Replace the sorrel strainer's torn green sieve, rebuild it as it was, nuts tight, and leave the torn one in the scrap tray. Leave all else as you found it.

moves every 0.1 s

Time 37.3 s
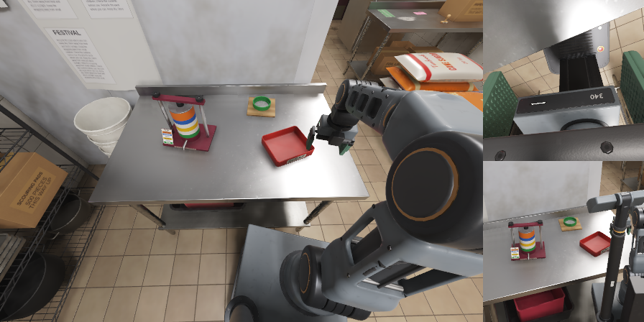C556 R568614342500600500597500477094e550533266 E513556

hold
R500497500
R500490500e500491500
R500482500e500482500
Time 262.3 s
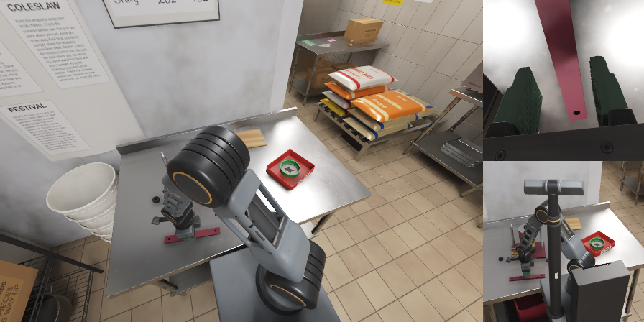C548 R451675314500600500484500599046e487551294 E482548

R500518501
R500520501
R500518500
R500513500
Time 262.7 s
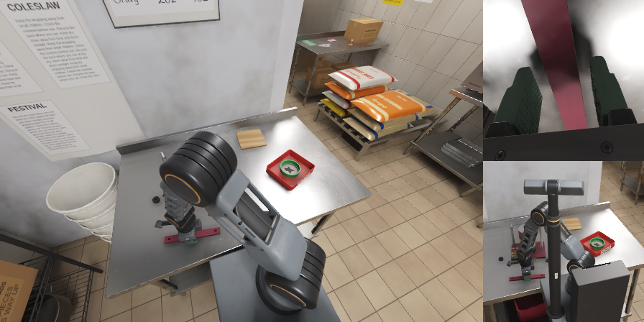C548 R451683314500600500484500599046e482555297 E482548

R500507500
hold
hold
R500499500500500500460
R500500500500500500460
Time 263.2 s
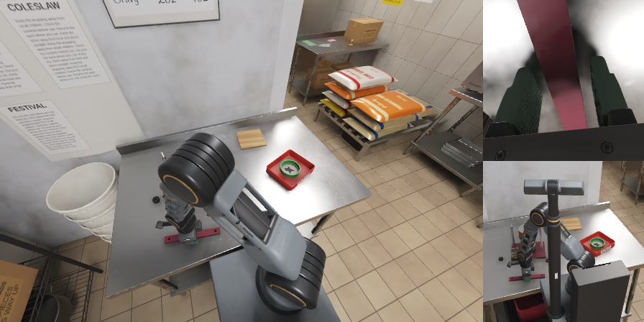C548 R451684314500600500484500599046e481557298 E482548

R500500500500500500460
R500500500500500500460
hold
hold
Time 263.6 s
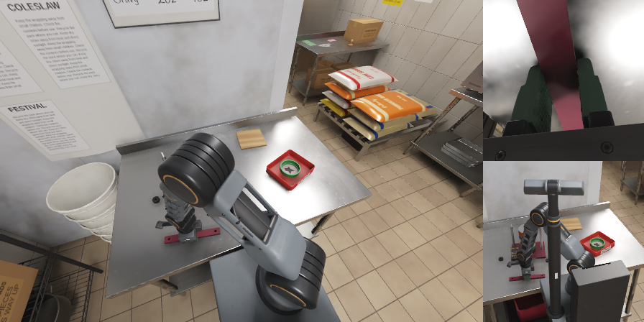C548 R451684314500600500484500599025e481557297 E482548

hold
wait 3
R500494500
R500488501
R500482507
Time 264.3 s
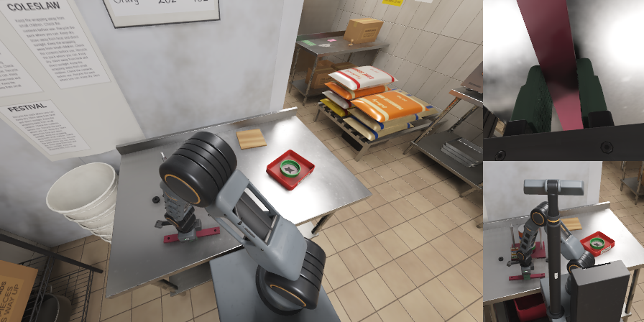C548 R451681314500600500484500599025e483555297 E482548

R499478514
R496471524
R495464531
R495460533
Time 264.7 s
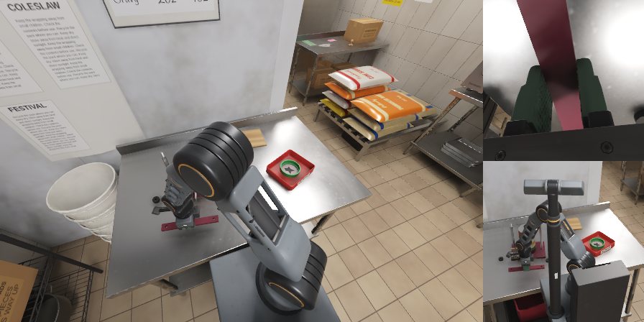C548 R450669324500600500484500599025e490550297 E482548

R495458533
R495457530
R496454529
R497453527
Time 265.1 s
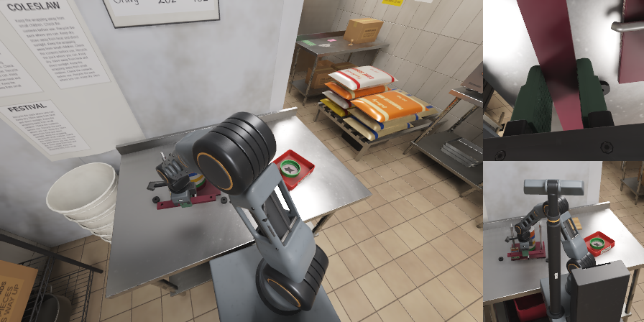C548 R448651337500600500484500599025e498546297 E482548

R498454527
R498456530500501500500
R497460533
R496464538
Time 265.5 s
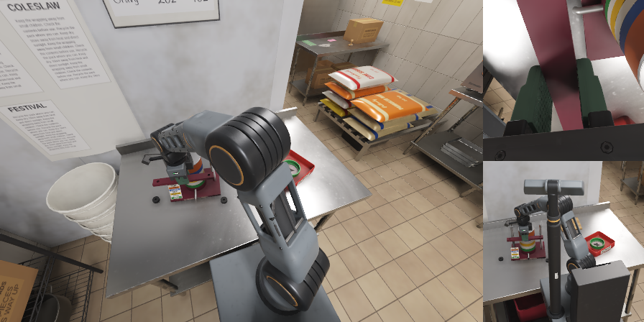C548 R447632350500600500485500599025e502544298 E482548

R496470542
R496475545
R496480546
R496489539
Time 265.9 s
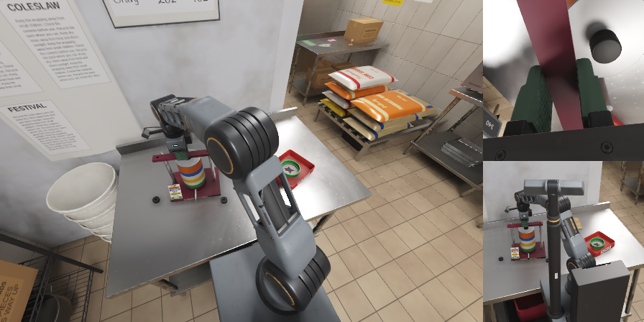C548 R445620369500600500485500599025e499550307 E482548

R497496530
R498503516
R499506506
R500505500
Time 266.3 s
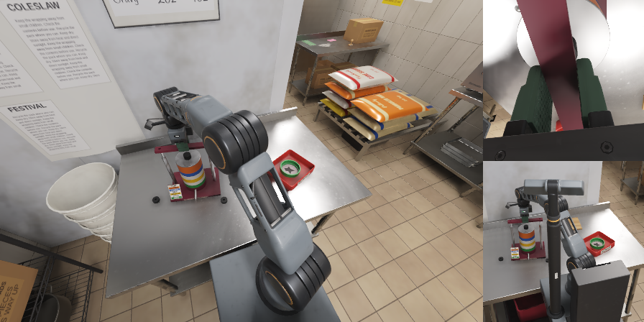C548 R444621377500600500485500599025e496555312 E482548

hold
R500499500
hold
R500500500
R500503500500501500500
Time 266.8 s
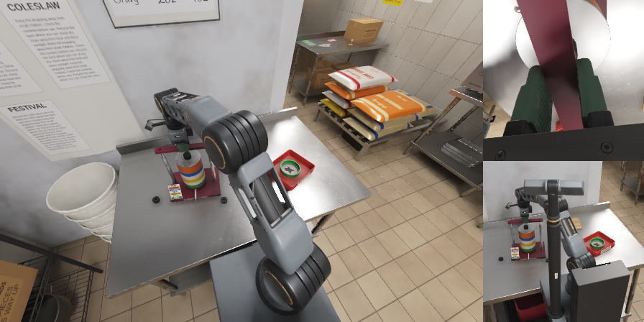C548 R444621377500600500485500599025e496555313 E482548

R500506500
R500508500
R500507500
R500504500
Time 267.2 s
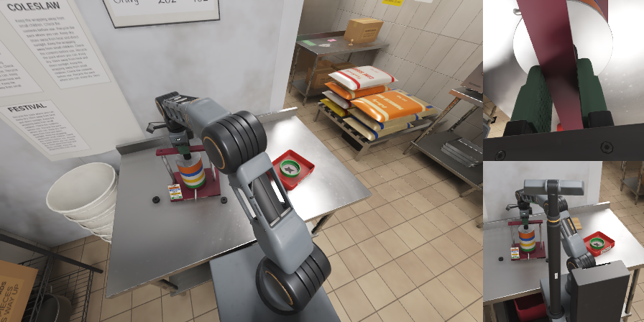C548 R444625377500600500486500599025e496555313 E482548

hold
hold
hold
R500503500
R500507500
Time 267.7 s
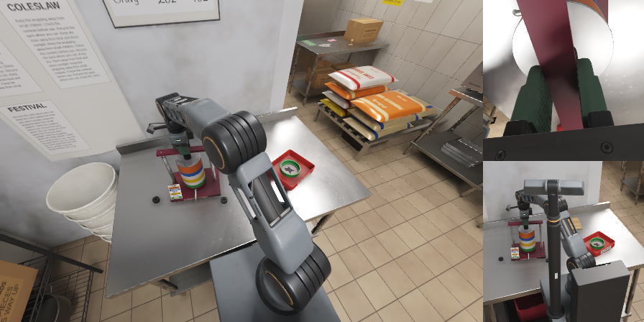C548 R444625377500600500486500599025e496556313 E482548

R501509500
R501508500
R500505500
hold
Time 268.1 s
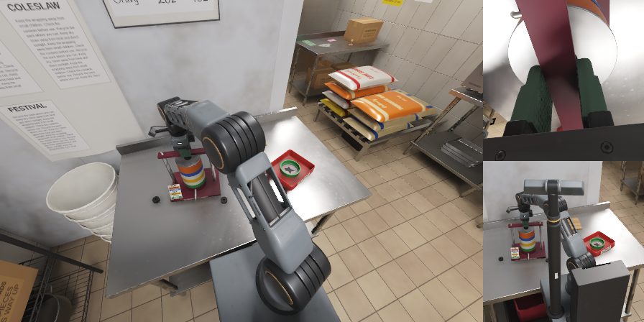C548 R444629377500600500485500599025e495556314 E482548

hold
R500502500500500500519
hold
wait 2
R500501500
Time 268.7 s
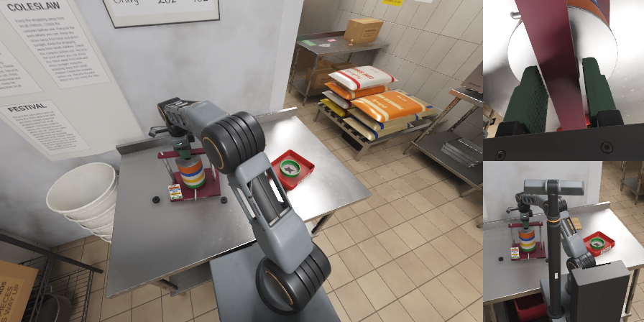C548 R444629377500600500485500599039e495556314 E482548

hold
hold
hold
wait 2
R500493500
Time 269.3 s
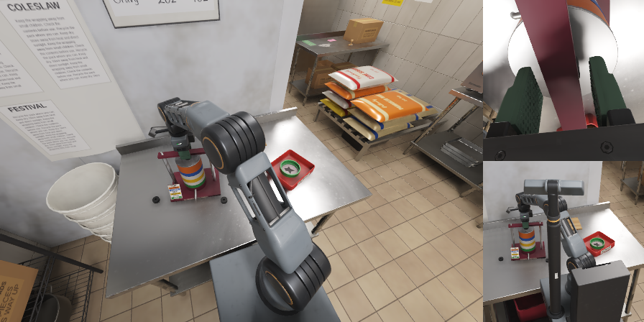C548 R444629377500600500485500599044e495556314 E482548

R500486499500500500504
R498484495500501500500
R495485489500503500500
R487489477500506500500
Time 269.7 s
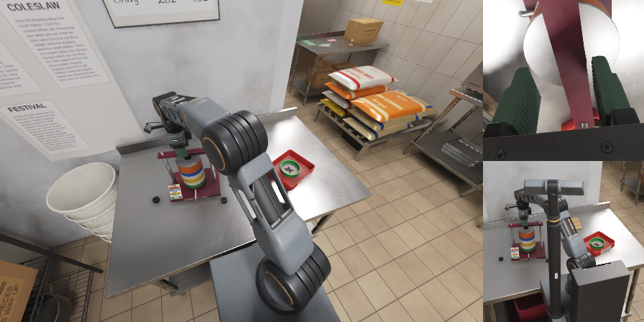C548 R443623375500600500487500599048e496554311 E482548

R479495465500508500500
R470505461500510500500
R465515463499511500500
R463526470499511500500
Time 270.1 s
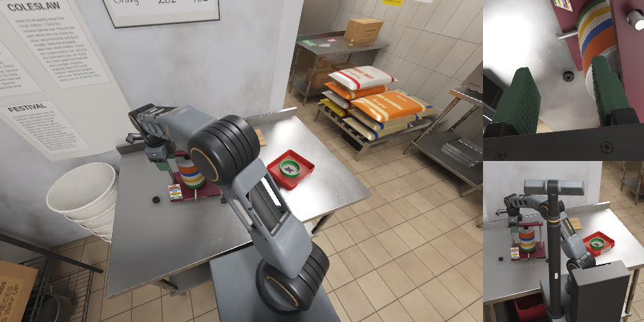C548 R429626358500600500504500600048e492553305 E482548

R464532477500510500500
R465537484500510500500
R466541489500511501500
R468545495500511501500
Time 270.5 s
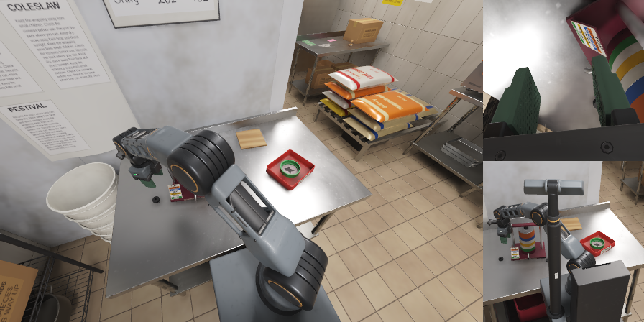C548 R414643352500600500520500598048e481562306 E482548

R471546499500511500500
R473548503500511500500
R477548506500510501500
R484548507500510501500
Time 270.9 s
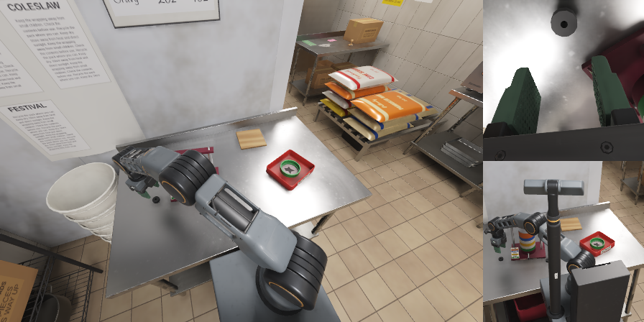C548 R404663353501600500535500594048e470579310 E482548

R489545507500509501500
R495533505500506501500
R499521502500504500500
R501509501
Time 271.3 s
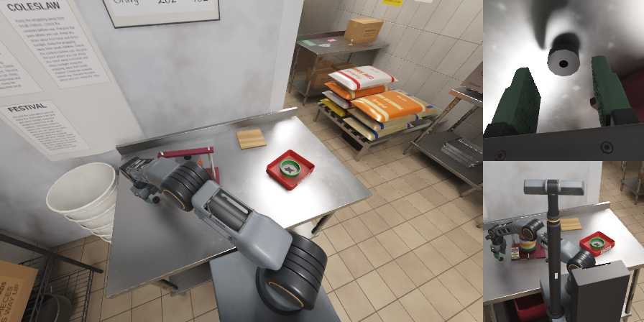C548 R402675355500600500543500590048e466591312 E482548

hold
hold
hold
R500504500
R500509500
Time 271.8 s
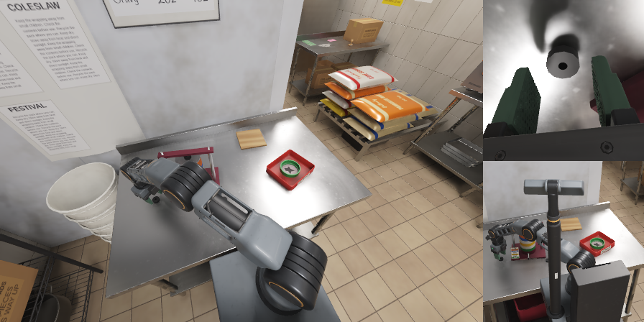C548 R402677355500600500543500590048e466592313 E482548

R500514500
R500515500
R501514500
R500510500
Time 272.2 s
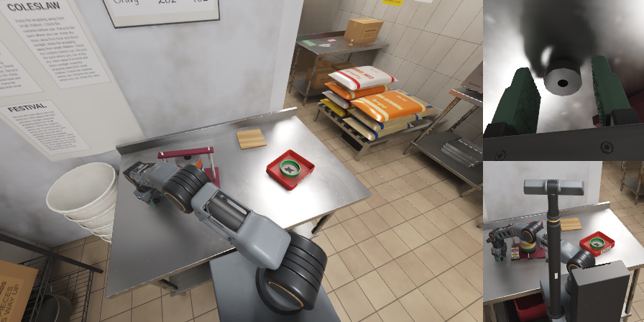C548 R402683355501600500543500590048e465595313 E482548

R500505500
R500502500
hold
R500500500500500500460
R500500500500500500460
R500500500500500500460
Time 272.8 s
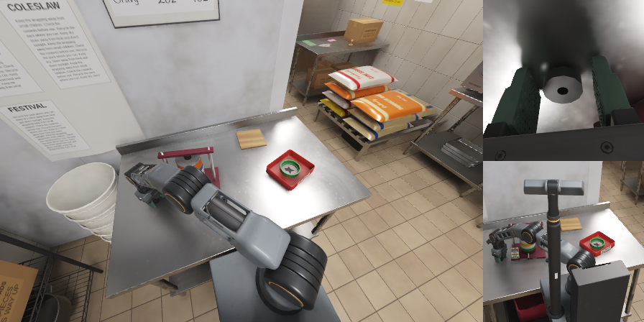C548 R402684355500600500543500590048e465597313 E482548

hold
hold
R501499500500500500460
hold
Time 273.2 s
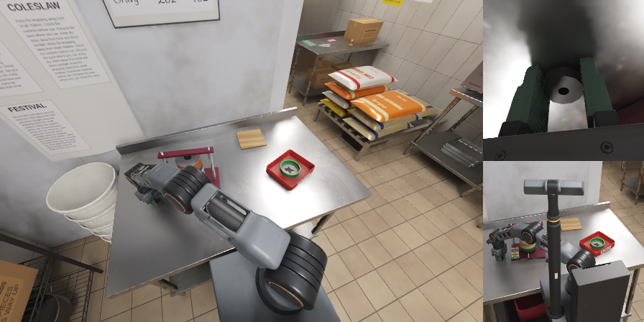C548 R402684355500600500543500590030e465596313 E482548

R500500500
hold
hold
hold
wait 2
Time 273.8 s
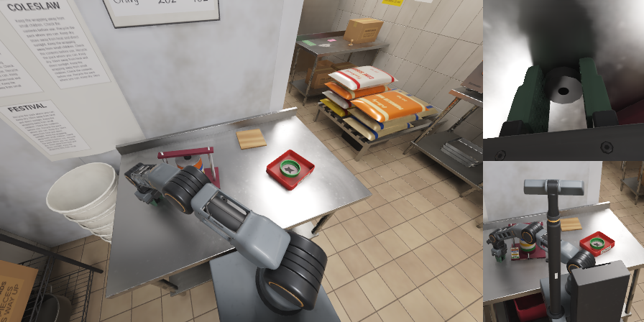C548 R402684355500600500543500590030e465596313 E482548

R500493500
R500484501500498500500
R501472502500492501500
R503462504500485500500
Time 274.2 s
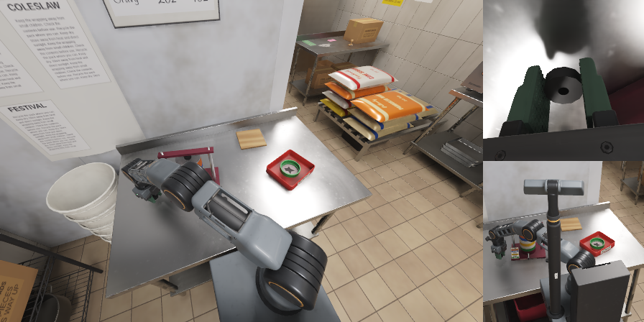C548 R402676355500600500535500594030e466592313 E482548

R504457505500482500500
R504456506500481500500
R505457507500481500500
R506456508500481500500
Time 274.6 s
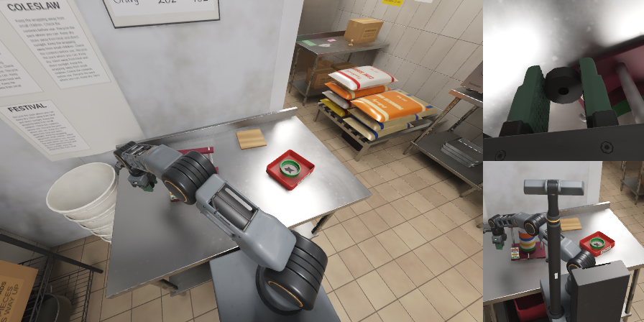C548 R403659358500600500511500599030e470582312 E482548

R507456508500481500500
R507457508500481499500
R508457509500481499500
R510458510500481500500
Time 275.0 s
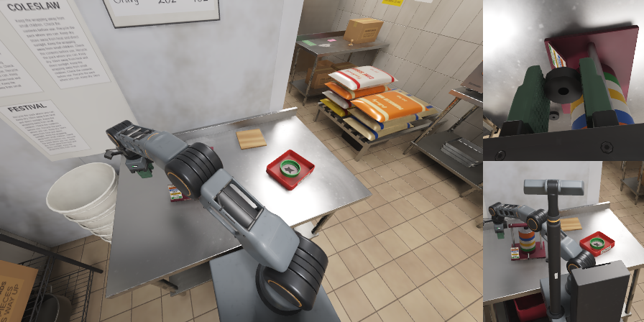C548 R407638362500600500479500598030e474575312 E482548

R513459512500481500500
R514460513500481500500
R518464515500481500500
R522469518500481500500
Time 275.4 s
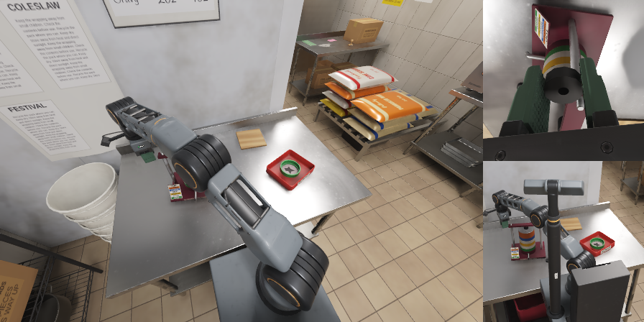C548 R414622368500600500452500588030e478570313 E482548

R523481519500483500500
R522495518500486500500
R514507511500491500500
R505511505501495500500
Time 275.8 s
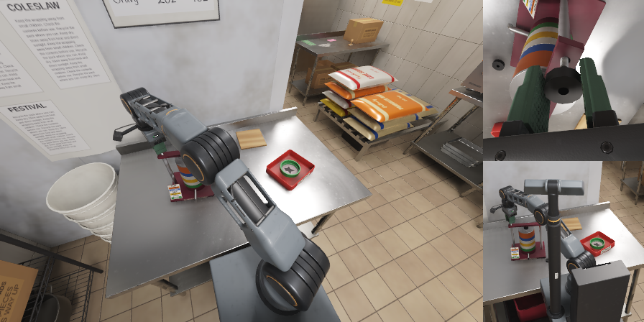C548 R422620374500600500437500578030e483567315 E482548

R500509501
hold
hold
hold
R500503499
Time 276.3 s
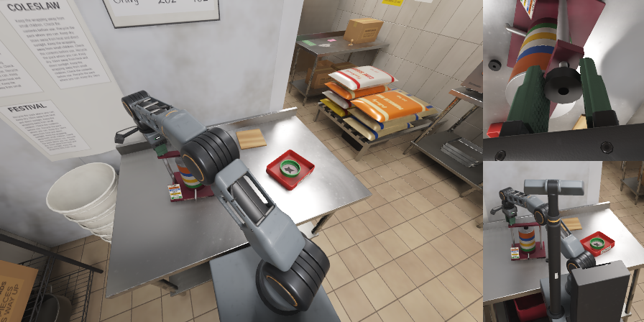C548 R422622374500600500436500577030e483567315 E482548

R500506499
R500507500
R500507500
R501505500
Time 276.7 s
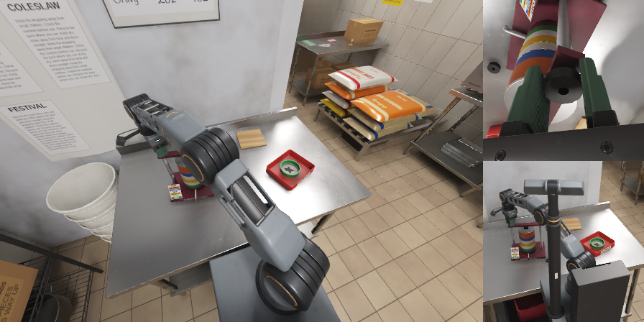C548 R422625374500600500436500577030e483567315 E482548

hold
R501501500
hold
R501501500500502500500
R501501500500512500500
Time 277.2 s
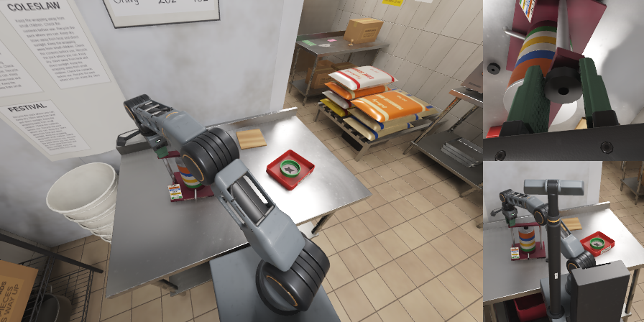C548 R422625374500600500437500578030e483567315 E482548

R501501500499525500500
R501501500499538500500
R501501500500548500500
R501501500499553499500
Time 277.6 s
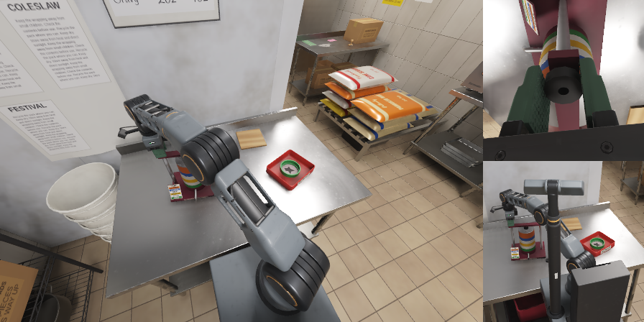C548 R422625374499600501484499599030e483567315 E482548

R501501500499553499500
R501501500499554500500
R501501500499554500500
R501501500499553500500
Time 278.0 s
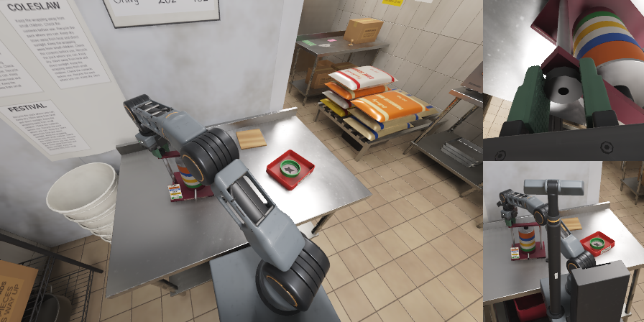C548 R422625374500600500551500586029e483568316 E482548

R501501500499552500500
R501501500499552500500
R501501500500553500500
R501501500500553500500
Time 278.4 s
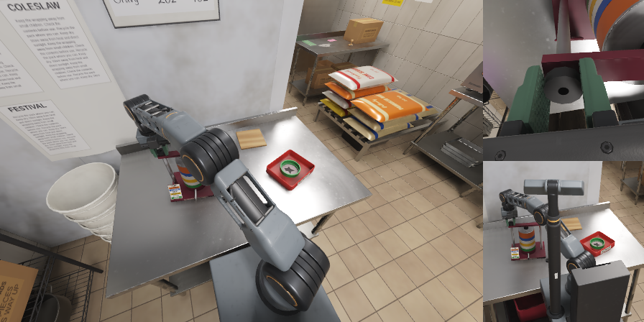C548 R422625374500600500599500517029e483568316 E482548

R501501500499554500500
R501501500499553500500
R501501500500553500500
R501501500500552500500
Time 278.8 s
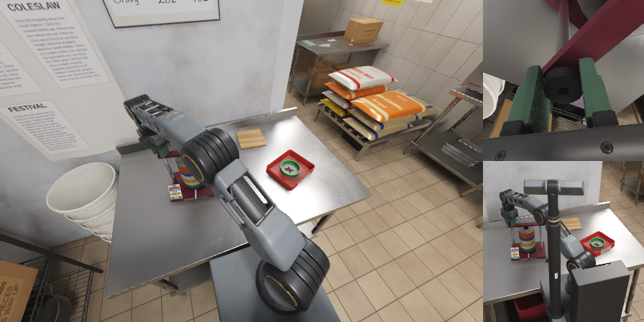C548 R422625374500600500581500441029e483568316 E482548

R501501500500552500500
R501501500500553500500
R501501500499553500500
R501501500499553500500
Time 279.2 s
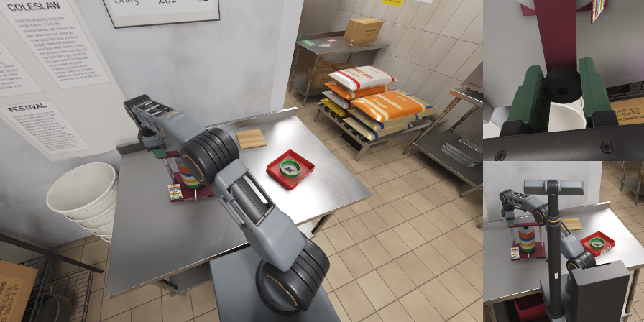C548 R422625374500600500516500401029e483568316 E482548

R501501500499551500500
R500501500499542500500
R500501500500532500500
R500501500500519500500
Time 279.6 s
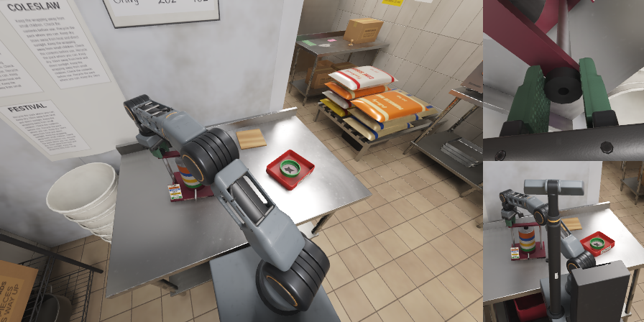C548 R421625374500600500454500411029e483568316 E482548

hold
hold
hold
R501501500499499500510
hold
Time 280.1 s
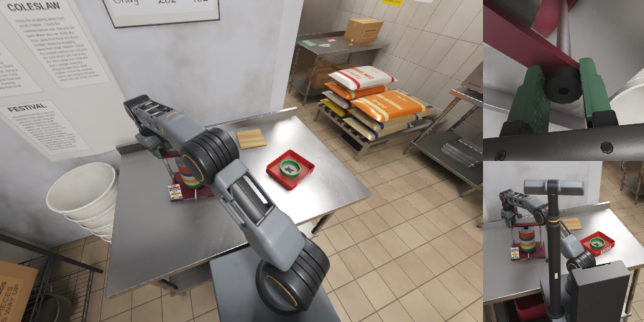C548 R422625374500600500449500414029e483568316 E482548

R500501500500500500500
hold
hold
hold
